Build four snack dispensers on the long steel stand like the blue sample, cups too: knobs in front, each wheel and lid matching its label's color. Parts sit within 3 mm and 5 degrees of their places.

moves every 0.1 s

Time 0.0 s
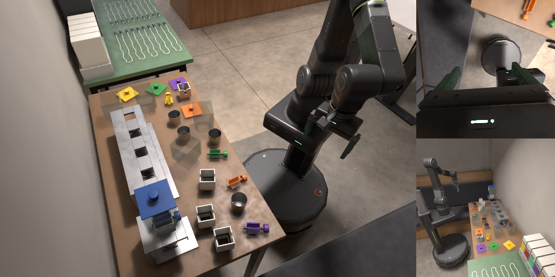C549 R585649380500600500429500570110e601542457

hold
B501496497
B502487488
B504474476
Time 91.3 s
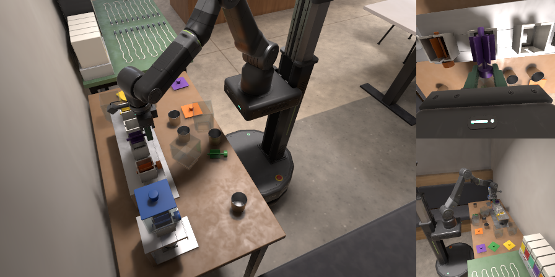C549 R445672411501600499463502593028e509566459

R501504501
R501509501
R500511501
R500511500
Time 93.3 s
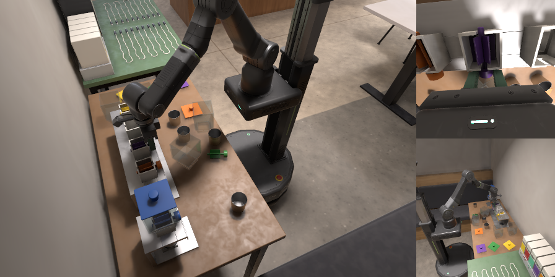C549 R445686412501600499460501592030e505571455

hold
hold
hold
R500493502
R500484502
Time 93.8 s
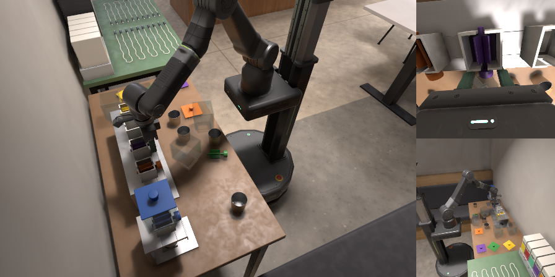C549 R445686412501600499460501591046e505571455

R503475502499501500500
R507469503
R517472505500502500508
R532483507500504500500
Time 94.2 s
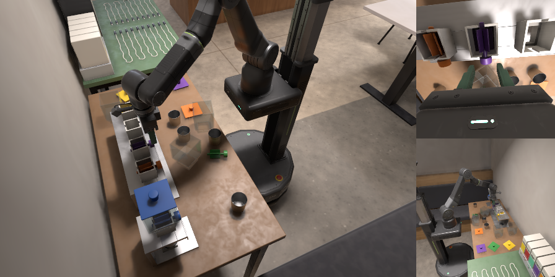C549 R447676412501600498461502592046e511565460

R544496510500506500500
R550506511501507500500
R551512512501508500500
R551516512501509500500
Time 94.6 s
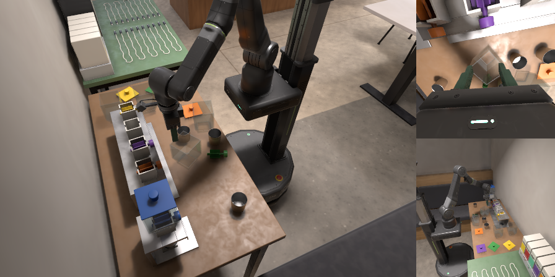C549 R466675416500600499469501595054e522558464

R550518511500509500500
R549520511500508500500
R548523511500508500500
R546525511500509499500
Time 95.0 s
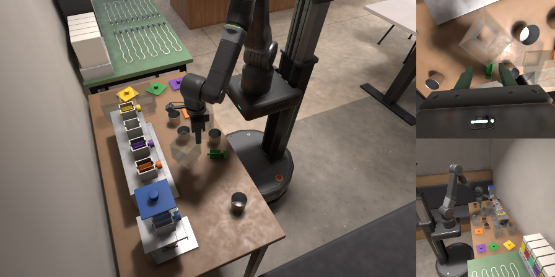C549 R490685421499600499484500599054e531555464

R545527510501509499500
R544529510501508500500
R540532509500507500500
R534534508500507499500
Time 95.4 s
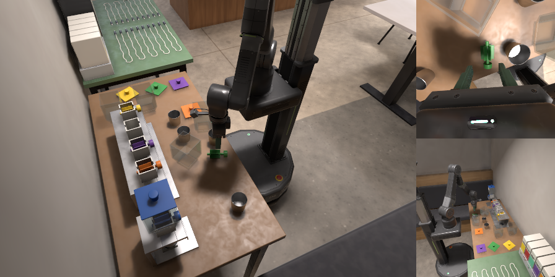C549 R509698425499600501496499600054e537558457

R525530506500505499500
R514523504
R505515503
R501506502
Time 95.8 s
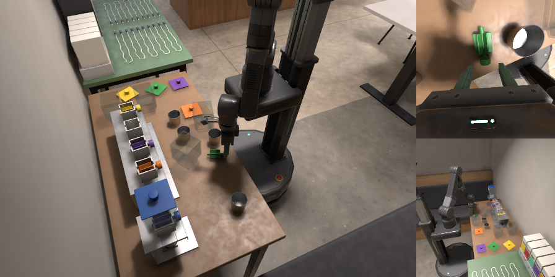C549 R516709427500600501501499600054e538563447

hold
hold
hold
R500506500
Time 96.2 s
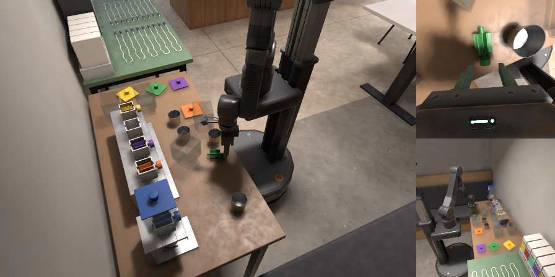C549 R516710426500600501500499600054e538563447

R499514500
R499521500
R500524500
R500521501
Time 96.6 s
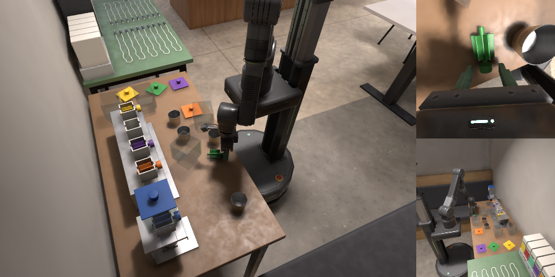C549 R516719426500600501500499600054e536570440

R500515501
R500507501
hold
hold
R500499501500500500463
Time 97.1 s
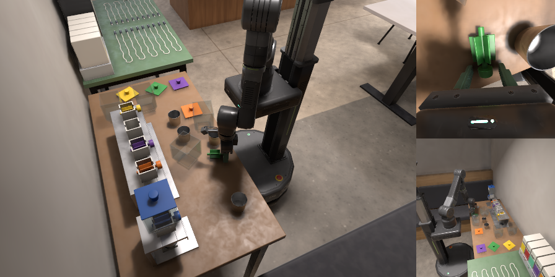C549 R516722426500600501500499600054e535573436

hold
hold
hold
hold
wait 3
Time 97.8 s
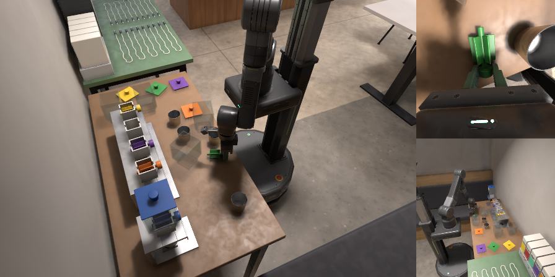C549 R516722426500600501500499600028e535573436

R500490502500501500500
R500478503
R499465507
R497455512
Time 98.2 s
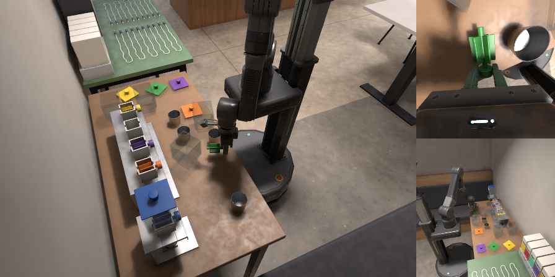C549 R515711428500600501501499600028e537566444

R491450517
R483451519
R473455518501499500500
R466459515501498500500
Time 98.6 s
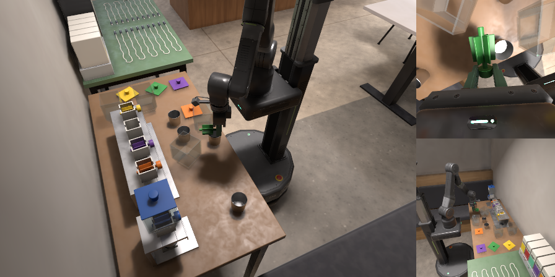C549 R507690435500600501500499600028e538552466

R459463512500495500500
R455467510500492501500
R452471507500491501500
R449474504500491501500
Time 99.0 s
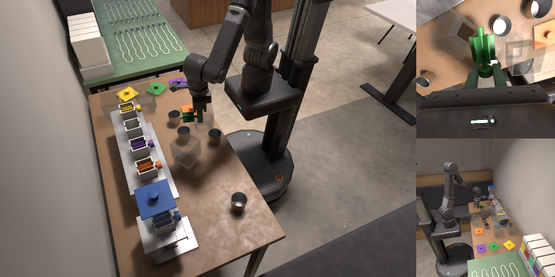C549 R490678439500600500491500600028e535548478

R447477502500491500500
R446480500500491500500
R446483499499491501500
R446486498499491501500
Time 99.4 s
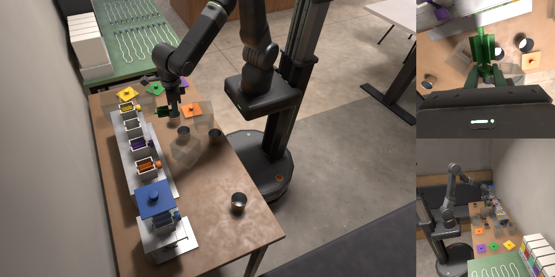C549 R467669439501600499477501597028e526551479

R445490497499491500500
R445494495500491500500
R449501495500493501500
R457508495499495501500
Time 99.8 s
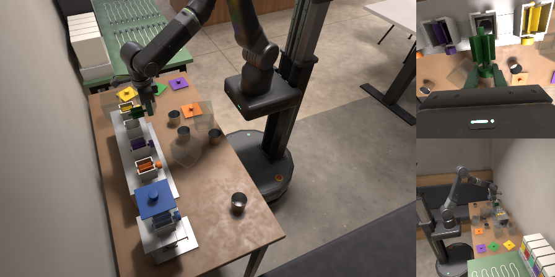C549 R443666437501600499465501594028e511558474

R472513497499497501500
R487515499
R496509500
R500503500500500500500
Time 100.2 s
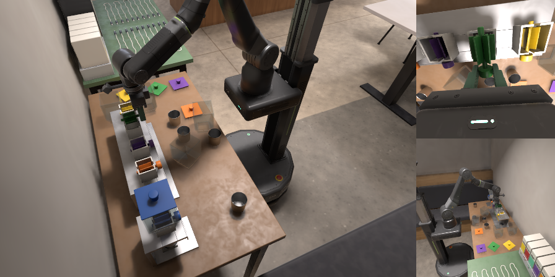C549 R435672436501600498462502593028e505562471

hold
R501499501
R501499501
R501501500
R502504499
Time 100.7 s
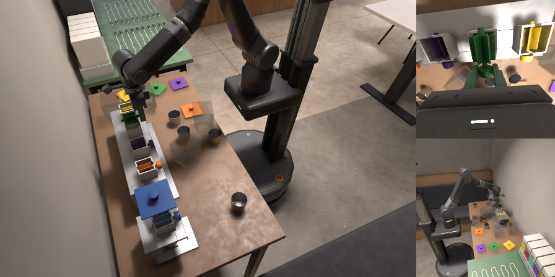C549 R435673436501600498462502593028e504563471

R502505499
R501505500
R500507501
R501510501
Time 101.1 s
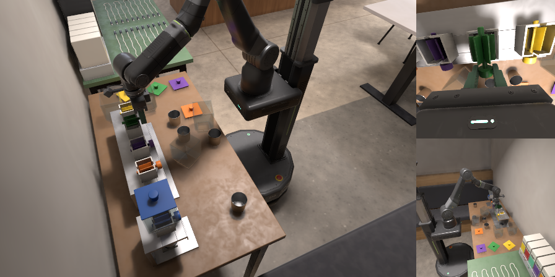C549 R435676435501600498462502593028e503564470

R501511501
R501512501
R501512501
R501511501
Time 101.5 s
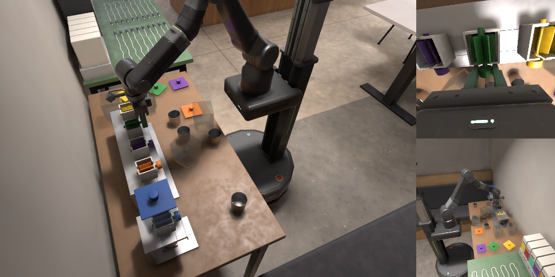C549 R435681435501600498462502593028e501566468

R500511501
R500511501
R501509500
R501505500
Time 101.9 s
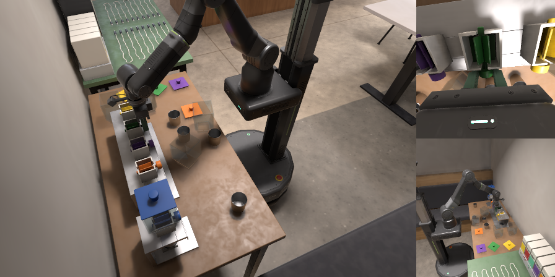C549 R435686435501600498462502593028e499568467

R501502501500498501500
R500500502500496500500
hold
hold
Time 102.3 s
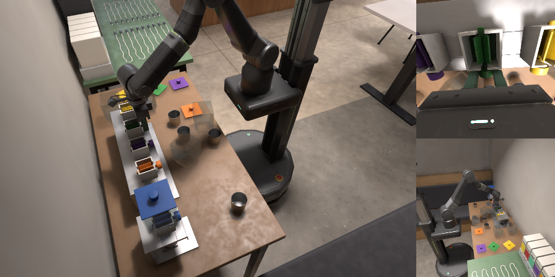C549 R435686436501600498460502591028e499568467

hold
R501501501500499500518
hold
hold
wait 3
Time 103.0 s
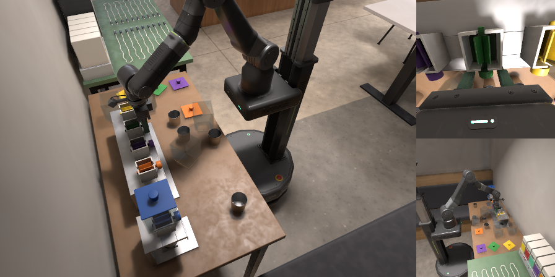C549 R435687436501600498459502591046e499568466

R500494501
R500485502500501500500
R502476503500502500500
R504468504
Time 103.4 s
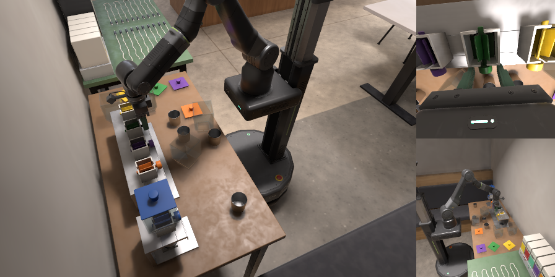C549 R435681436501600498460502592046e501566468

R513469508500502500540
R526478515500503500540
R536489522501504500540
R542497525501506500540
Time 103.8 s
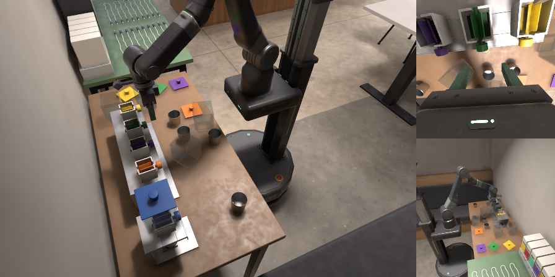C549 R445672442501600499464501593078e511557475

R544503526500507500532
R544507526500507500500
R544510526501506500500
R544511526501506500500
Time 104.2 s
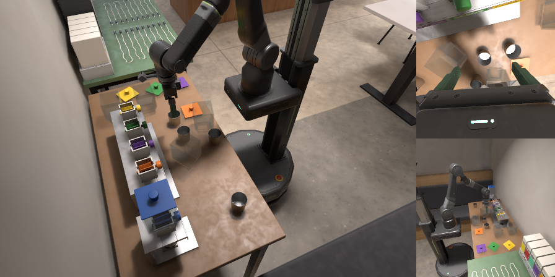C549 R464675453500600499474501597110e523550482

R543513526501507500500
R542515526501507500500
R541516524500506500500
R538516522500505500500
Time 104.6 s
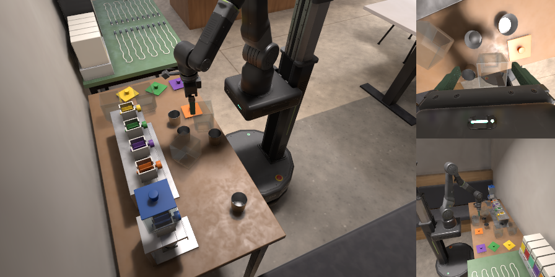C549 R482681464499600500484500599110e531547487

R530514518500503500500
R520512512500502499500
R511508507
hold
